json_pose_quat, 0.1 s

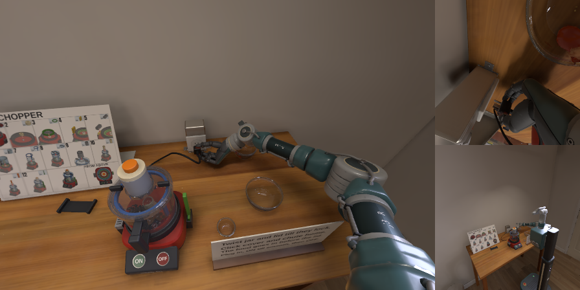R 659 -16 61, 26 97 1, -4 2 -100, 26, tips 15 27 124, 24 67 125, 6 68 125, -10 43 56, -22 42 51. Base. Camera 137 -16 553, 74 -11 -67, -15 -99 0
{"arm": {"position": [0.659, -0.016, 0.061], "rotation": [0.705, -0.697, 0.107, -0.078], "gripper": 0.026, "thumb": [0.015, 0.027, 0.124], "index": [0.024, 0.067, 0.125], "middle": [0.006, 0.068, 0.125], "ring": [-0.010, 0.043, 0.056], "little": [-0.022, 0.042, 0.051]}, "base": [0.000, 0.000, 0.000]}

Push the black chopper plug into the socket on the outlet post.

{"arm": {"position": [0.664, -0.016, 0.058], "rotation": [0.706, -0.694, 0.114, -0.080], "gripper": 0.010, "thumb": [0.020, 0.061, 0.110], "index": [0.022, 0.049, 0.118], "middle": [0.006, 0.052, 0.119], "ring": [-0.010, 0.043, 0.055], "little": [-0.021, 0.041, 0.052]}}
